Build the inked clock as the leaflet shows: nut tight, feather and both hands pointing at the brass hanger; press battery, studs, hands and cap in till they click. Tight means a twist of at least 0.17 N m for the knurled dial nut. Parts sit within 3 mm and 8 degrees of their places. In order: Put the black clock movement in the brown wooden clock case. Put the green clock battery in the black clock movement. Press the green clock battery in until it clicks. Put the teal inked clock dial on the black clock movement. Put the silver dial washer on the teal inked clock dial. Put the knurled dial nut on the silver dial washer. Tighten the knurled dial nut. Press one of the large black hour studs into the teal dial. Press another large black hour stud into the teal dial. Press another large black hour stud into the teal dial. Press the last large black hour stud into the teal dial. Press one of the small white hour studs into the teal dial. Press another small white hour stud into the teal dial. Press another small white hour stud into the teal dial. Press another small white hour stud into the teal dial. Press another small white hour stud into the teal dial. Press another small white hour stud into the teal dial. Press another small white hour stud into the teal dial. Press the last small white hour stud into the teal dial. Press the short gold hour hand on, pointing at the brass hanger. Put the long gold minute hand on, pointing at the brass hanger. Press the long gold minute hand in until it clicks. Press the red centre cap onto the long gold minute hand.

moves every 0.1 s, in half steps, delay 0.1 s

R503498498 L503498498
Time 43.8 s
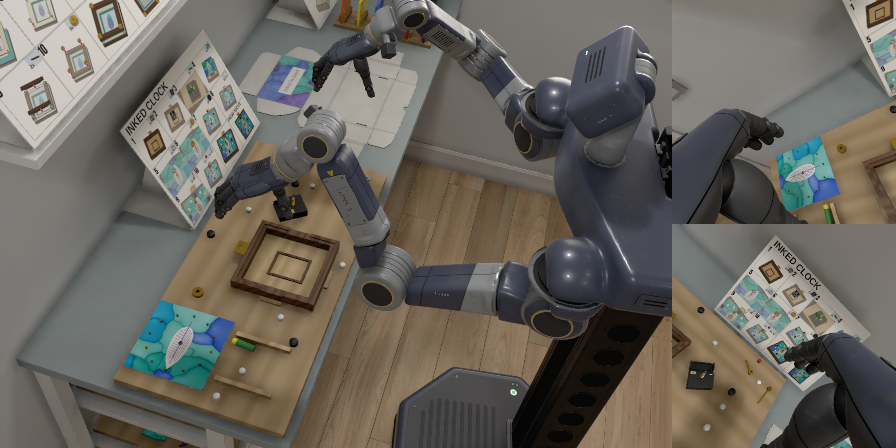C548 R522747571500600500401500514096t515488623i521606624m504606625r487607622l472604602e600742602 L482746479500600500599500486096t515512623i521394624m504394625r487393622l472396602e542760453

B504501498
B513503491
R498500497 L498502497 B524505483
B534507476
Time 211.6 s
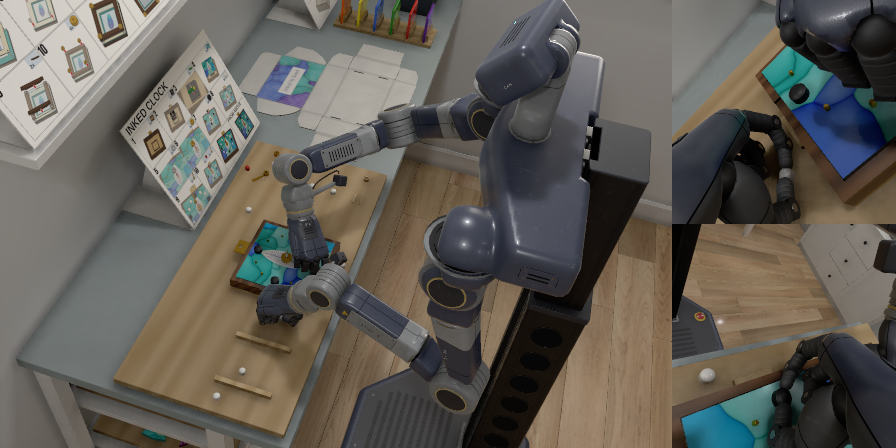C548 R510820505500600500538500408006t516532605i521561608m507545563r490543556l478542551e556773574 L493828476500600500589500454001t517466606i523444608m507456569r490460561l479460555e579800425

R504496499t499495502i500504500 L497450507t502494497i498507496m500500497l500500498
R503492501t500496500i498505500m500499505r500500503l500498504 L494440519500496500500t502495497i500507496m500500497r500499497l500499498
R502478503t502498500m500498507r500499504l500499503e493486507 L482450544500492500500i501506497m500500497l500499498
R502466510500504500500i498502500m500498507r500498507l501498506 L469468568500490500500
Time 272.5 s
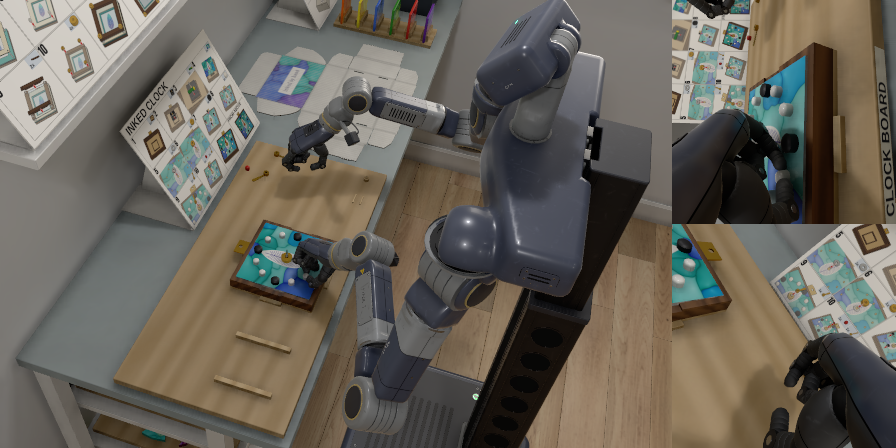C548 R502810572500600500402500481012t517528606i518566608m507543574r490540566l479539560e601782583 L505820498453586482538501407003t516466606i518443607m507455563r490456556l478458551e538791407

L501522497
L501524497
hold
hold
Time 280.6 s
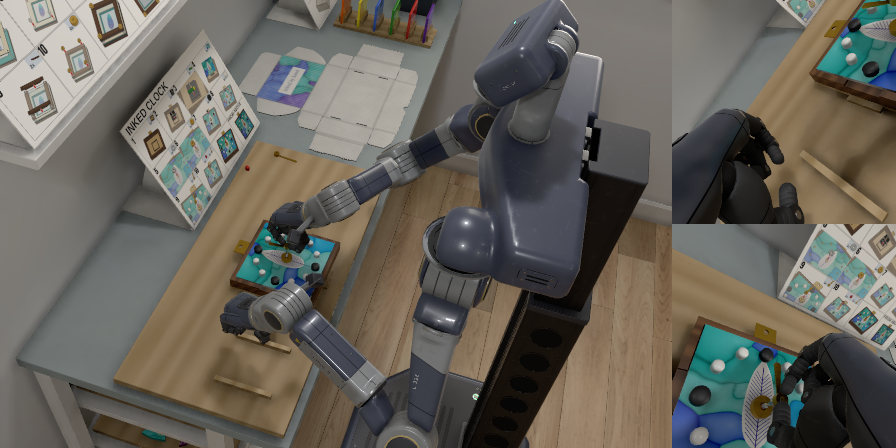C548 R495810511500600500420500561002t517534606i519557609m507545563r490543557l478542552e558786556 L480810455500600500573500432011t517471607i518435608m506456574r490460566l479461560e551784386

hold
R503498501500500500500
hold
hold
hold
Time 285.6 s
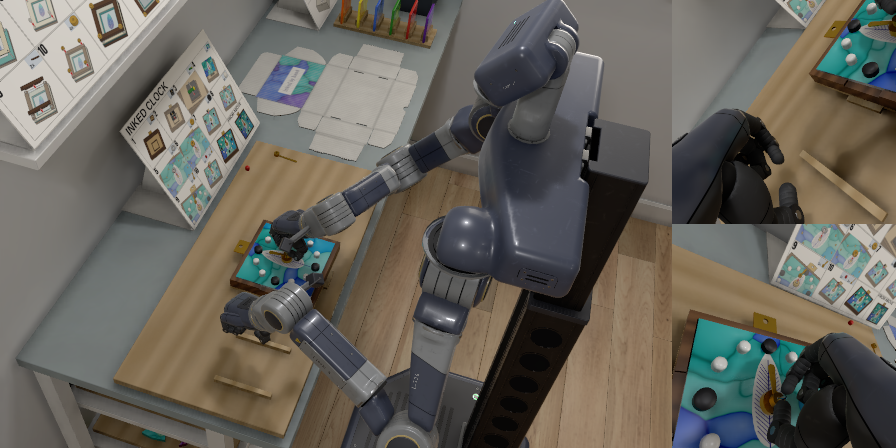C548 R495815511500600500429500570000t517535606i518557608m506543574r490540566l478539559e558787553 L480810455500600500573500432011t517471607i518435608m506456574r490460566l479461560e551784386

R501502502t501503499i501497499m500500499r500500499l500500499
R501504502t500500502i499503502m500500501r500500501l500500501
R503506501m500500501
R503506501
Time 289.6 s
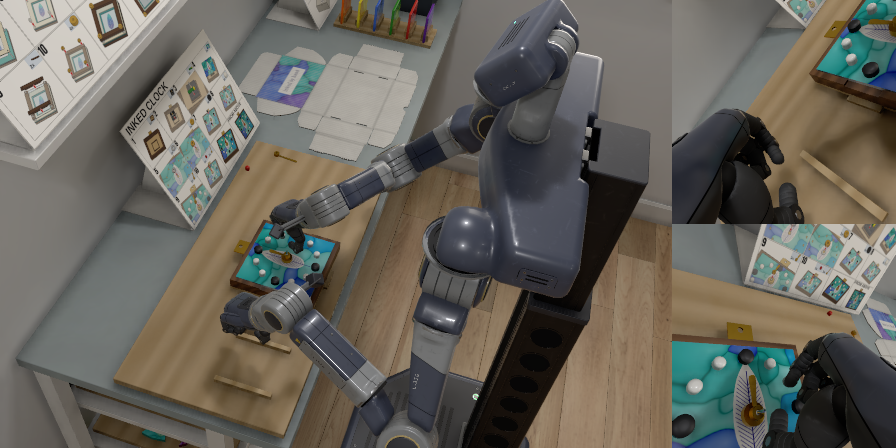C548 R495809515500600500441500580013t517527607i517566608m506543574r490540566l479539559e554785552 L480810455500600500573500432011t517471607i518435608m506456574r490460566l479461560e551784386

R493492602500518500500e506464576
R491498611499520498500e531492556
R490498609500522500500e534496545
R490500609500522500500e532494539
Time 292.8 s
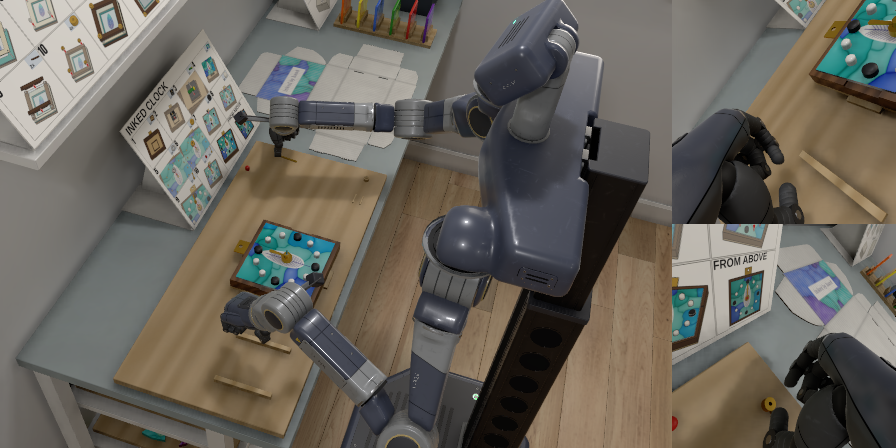C548 R484823605500600500496500600012t517528607i517566608m506543574r490540566l479539559e565773581 L480810455500600500573500432011t517471607i518435608m506456574r490460566l479461560e551784386

R502526499
R502518499
R502508499
hold
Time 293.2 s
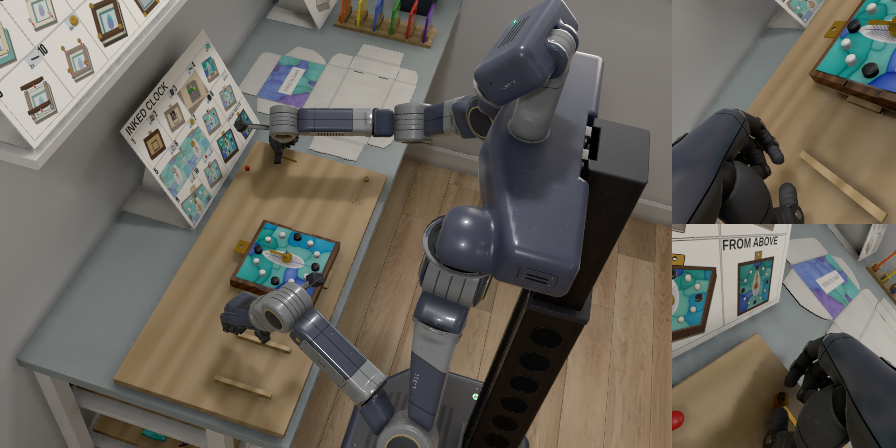C548 R484828604500600500496500600012t517528607i517566608m506543574r490540566l479539559e565775579 L480810455500600500573500432011t517471607i518435608m506456574r490460566l479461560e551784386

hold
Rt500504500i501495500
R503500501
Ri501495500
Rt500502500i500495500
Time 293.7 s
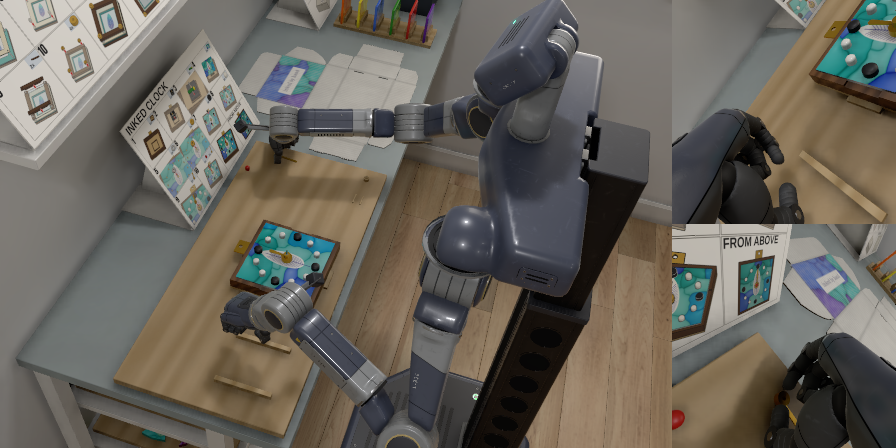C548 R484828604500600500496500600006t518531607i518562608m506543574r490540566l479539559e565775579 L480810455500600500573500432011t517471607i518435608m506456574r490460566l479461560e551784386

Rt500502500i500495500
Rt500502500i500495500
R502498499t500501499i500499499
Rt501503497i501496497m500500499r500500499l500500499
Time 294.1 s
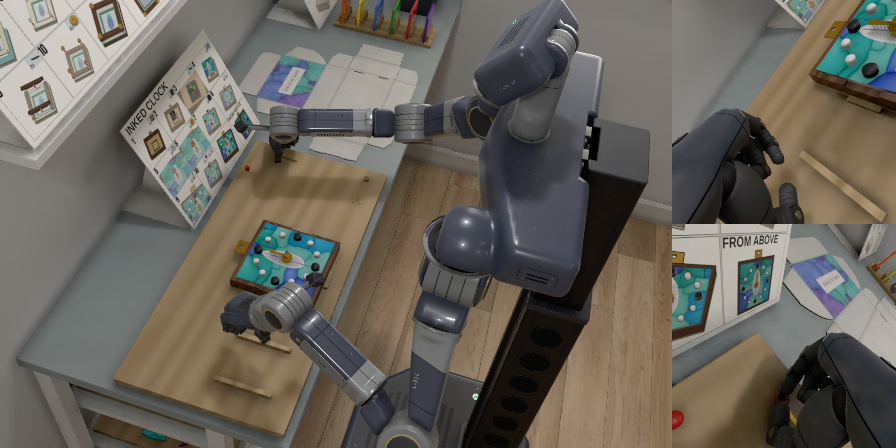C548 R484828604500600500496500600002t517533607i518558609m506543574r490540566l479539559e565775579 L480810455500600500573500432011t517471607i518435608m506456574r490460566l479461560e551784386

Rt501509495i502491495m500500497r500500497l500500497
Rt501512493i502488493l501500497
Rt501511494m500500497r500500497
Rt501513494i503487493m500500497r500500497l501501498
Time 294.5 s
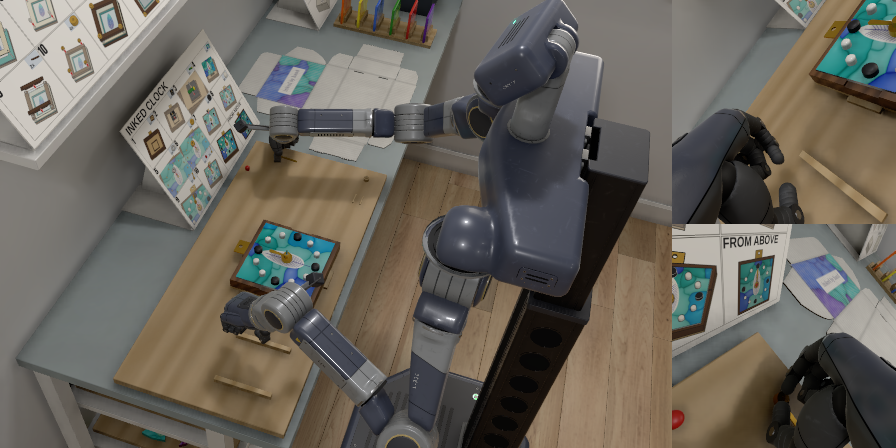C548 R484828604500600500496500600001t518534606i518557608m506544572r490540563l479539557e565775579 L480810455500600500573500432011t517471607i518435608m506456574r490460566l479461560e551784386

Rm500500497l501500498
Ri503487492m500500497r500500497l500500498
Rt501513493m500500497l500500498
R502490499
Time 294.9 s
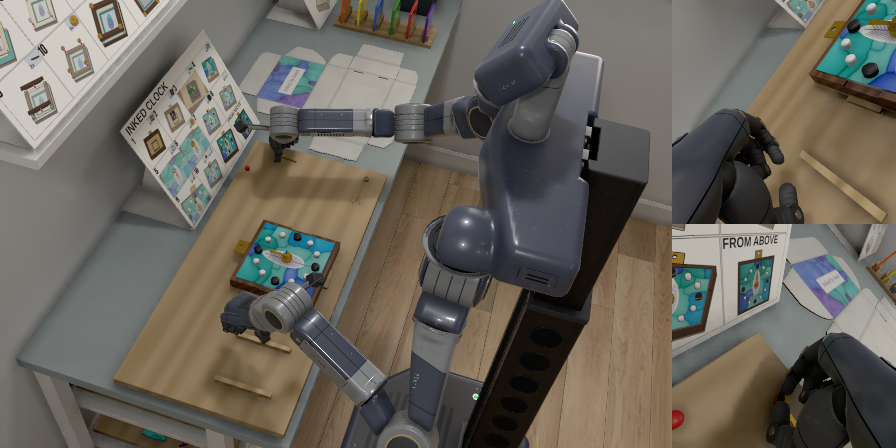C548 R484828604500600500496500600001t518534607i518557608m506544568r490540559l479539554e565775579 L480810455500600500573500432011t517471607i518435608m506456574r490460566l479461560e551784386

R502472499m500500497r500501498l500501498
R503454501e496484515
R502440499500498500500
R502436489500490500500m500501498r499501499l500501499
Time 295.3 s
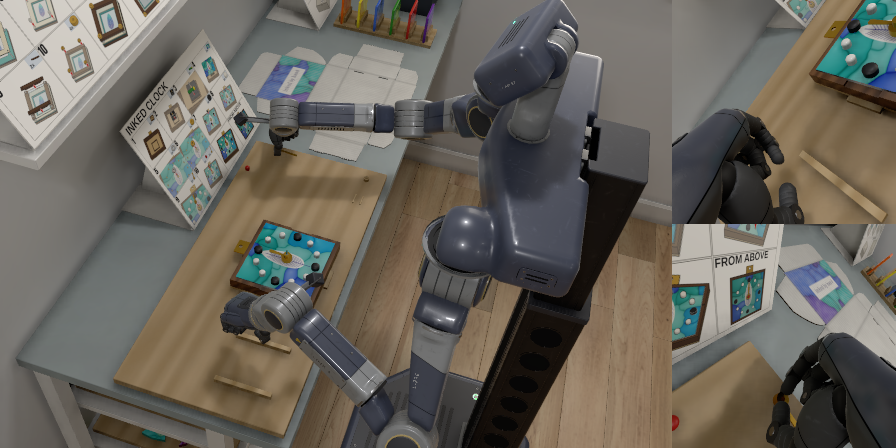C548 R484821604500600500496500600001t518534607i518557608m507544564r491541557l479540552e565774581 L480810455500600500574500432011t517471607i518435608m506456574r490460566l479461560e551784386

R505434475500476500500
R507450461499462498500
R508474448499452498500r500502499e534504513
R507492444500446500500e540510512
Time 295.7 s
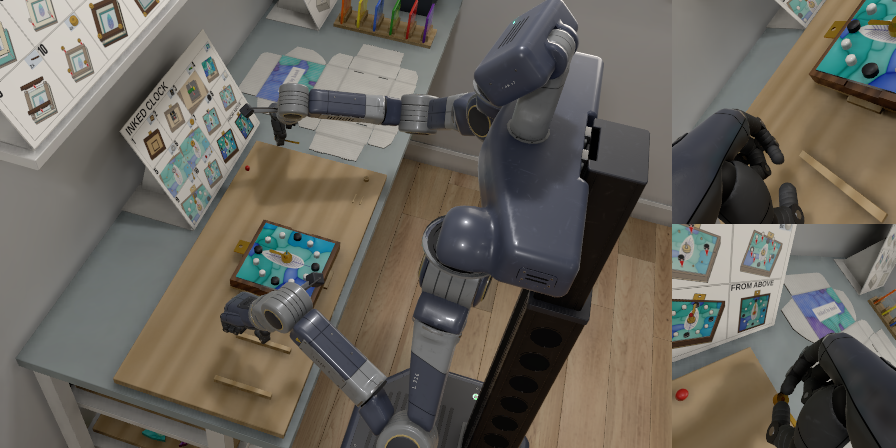C548 R485809598500600500474500596002t518534607i518557608m507545563r490541557l478541551e568772584 L480810455500600500573500432011t517471607i518435608m506456574r490460566l479461560e551784386

R508498441500442500500e542514508
R508500441500442500500e539512504
R506500442498444501500e535508505
R507500444498444501500e533506506
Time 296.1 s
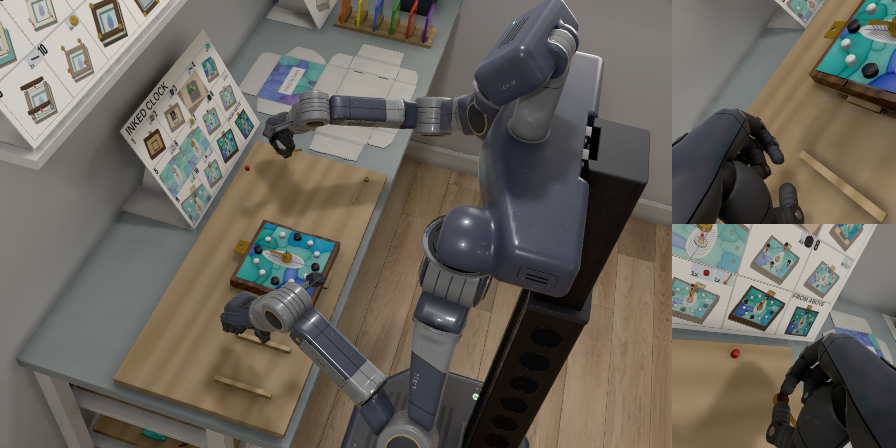C548 R486809585500600501435500576002t518534607i518557608m507545563r490543556l478541551e577775586 L480810455500600500573500432011t517471607i518435608m506456574r490460566l479461560e551784386

R509500443500444500500e529502507
R508498441500444500500e525498507
R506498442498442501500e520496508
R507498444498444501500e515492511
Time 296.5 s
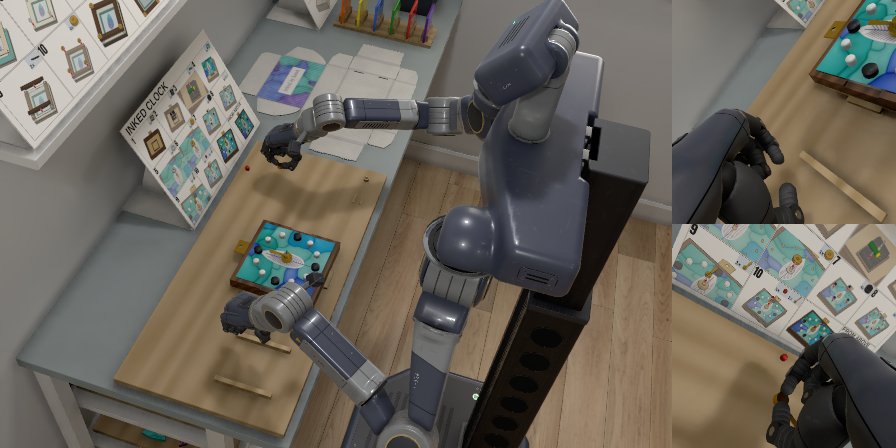C548 R488809572500600501409500541002t518534607i518557608m507545563r490543556l478541551e584775588 L480810455500600500573500432011t517471607i518435608m506456574r490460566l479461560e551784386

R509498443500444500500
R508498441500442500500
R507500444499444498500
R507500444499444498500
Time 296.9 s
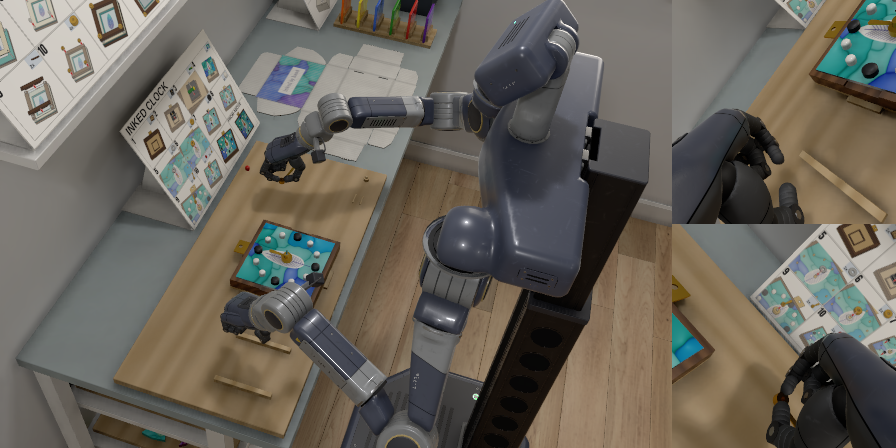C548 R489809559500600501400500499002t518534607i518557608m507545563r490543556l478541551e586773590 L480810455500600500573500432011t517471607i518435608m506456574r490460566l479461560e551784386

R507498444498444501500
R509498443498444501500e481478511
R508500441500442500500
R506500442500442500500
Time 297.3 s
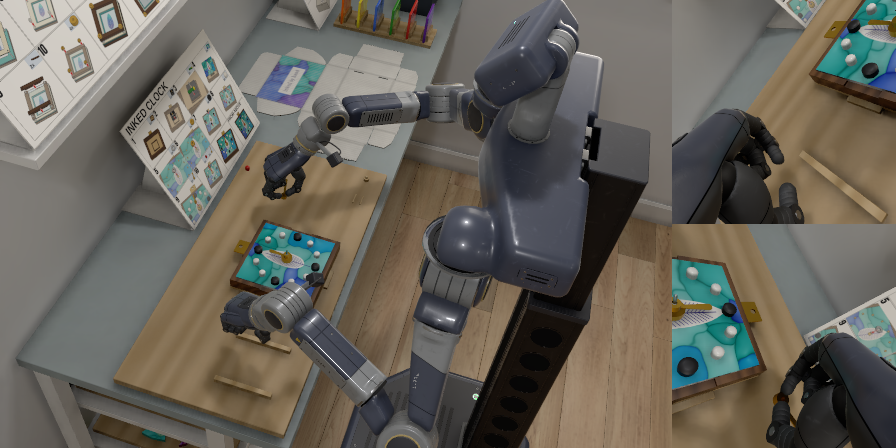C548 R491809546500600500410500456002t518534607i518557608m507545563r490543556l478541551e583769593 L480810455500600500573500432011t517471607i518435608m506456574r490460566l479461560e551784386

R506498442498444501500
R509498443500444500500
R509498443500444500500
R508498441500444500500
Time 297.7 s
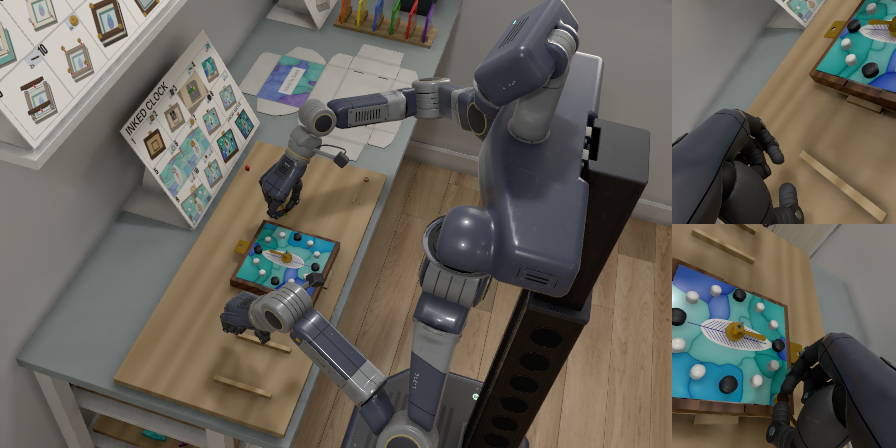C548 R492809533500600501437500422002t518534607i518557608m507545563r490543556l478541551e575766592 L480810455500600500573500432011t517471607i518435608m506456574r490460566l479461560e551784386

R508500441500442500500e444486483
R507500444500442500500e441484478
R507500444500444500500e441486471
R508498445498448501500e443488467
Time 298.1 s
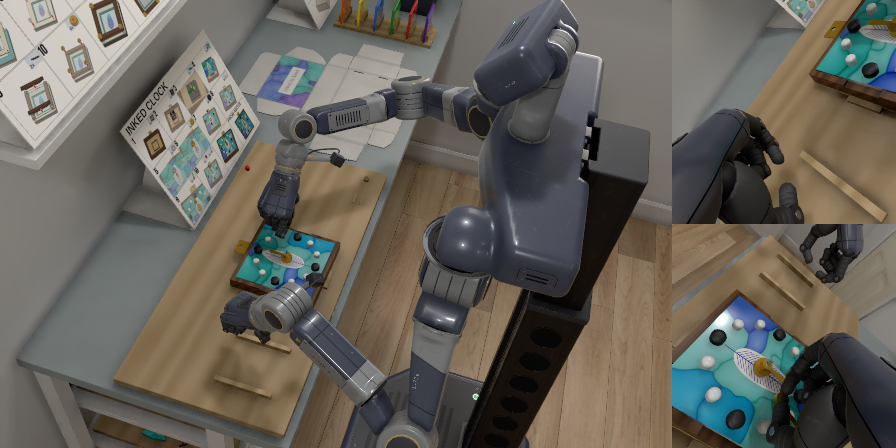C548 R493809521500600501476501403002t518534607i518557608m507545563r490543556l478541551e563763588 L480810455500600500573500432011t517471607i518435608m506456574r490460566l479461560e551784386

R507498451498452501500
R507500464500462500500i503486491
R505504475500476500500
R504504488500488500500
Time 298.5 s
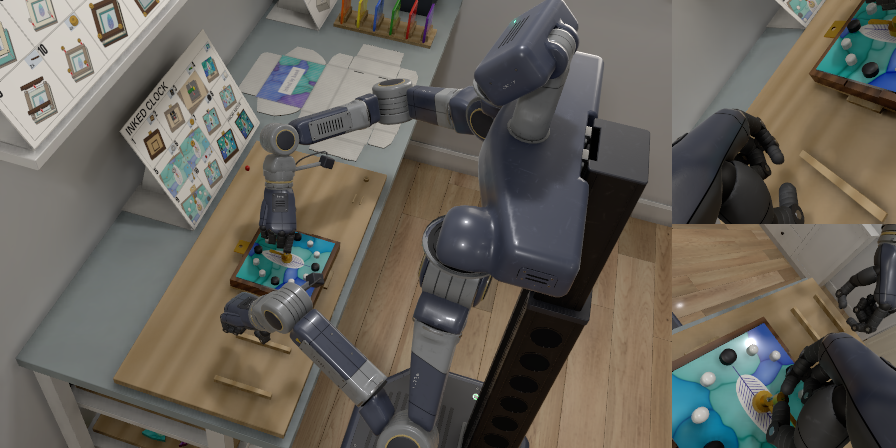C548 R494809511500600500509500400002t518534607i518557608m507545563r490543556l478541551e552761581 L480810455500600500573500432011t517471607i518435608m506456574r490460566l479461560e551784386

R504502495
R503498498500498500500
R503498501
hold
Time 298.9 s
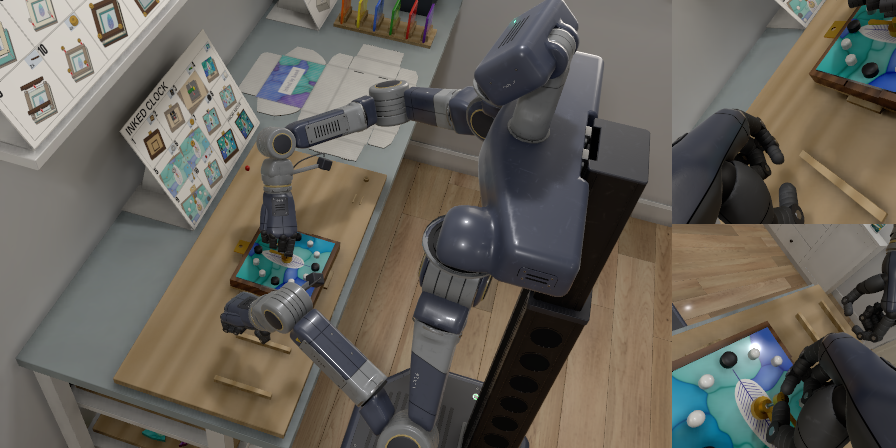C548 R494809510500600500513500401002t518534607i518557608m507545563r490543556l478541551e550761579 L480810455500600500573500432011t517471607i518435608m506456574r490460566l479461560e551784386

R501504502500504500500
R501510502500508500500
R503514501500508500500
R503512501
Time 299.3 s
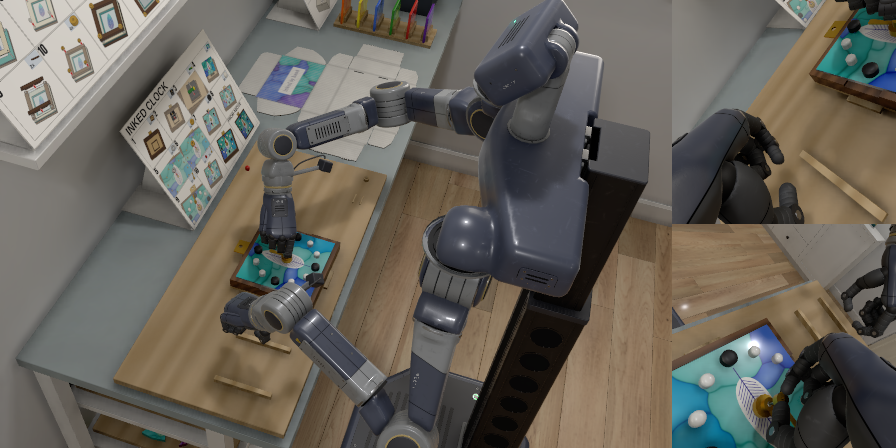C548 R494811510500600500509500400002t518534607i518557608m507545563r490543556l478541551e551762579 L480810455500600500573500432011t517471607i518435608m506456574r490460566l479461560e551784386

R503508501
hold
hold
hold
R503502501
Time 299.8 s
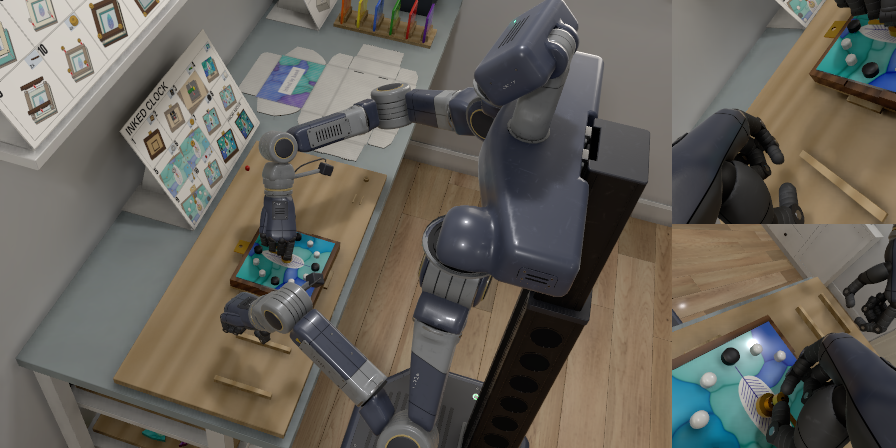C548 R494813510500600500508500400002t518534607i518557608m507545563r490543556l478541551e551763579 L480810455500600500573500432011t517471607i518435608m506456574r490460566l479461560e551784386

R503506501
R503510501
R503508501
R503504501
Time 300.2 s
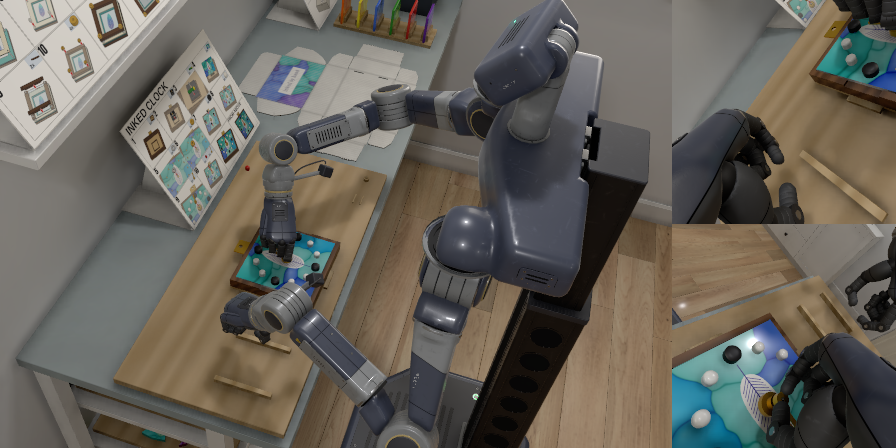C548 R494814510500600500508500400002t518534607i518557608m507545563r490543556l478541551e552763579 L480810455500600500573500432011t517471607i518435608m506456574r490460566l479461560e551784386

Rt500512494i503486490
hold
hold
Rt501506497i501492495
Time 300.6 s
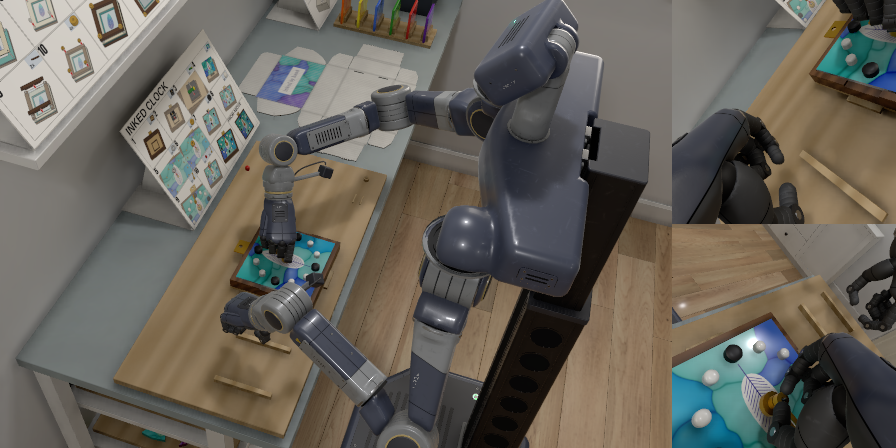C548 R494815510500600500508500400002t517534607i519557608m507545563r490543556l478541551e552764579 L480810455500600500573500432011t517471607i518435608m506456574r490460566l479461560e551784386

Rt501500500i499500500
Rt501498500i500501500
Rt500496501i500503500
Rt500496500i500504500
